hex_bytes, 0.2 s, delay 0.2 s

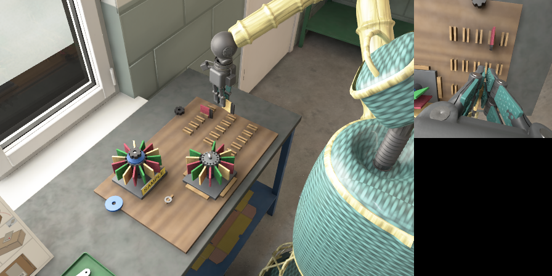R 55 892 1038, -1 100 1, 72 0 70, 6. Camera 1046, 0 73 69, 100 0 0

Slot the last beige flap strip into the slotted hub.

67C5F97F47F27FD9DFFFE
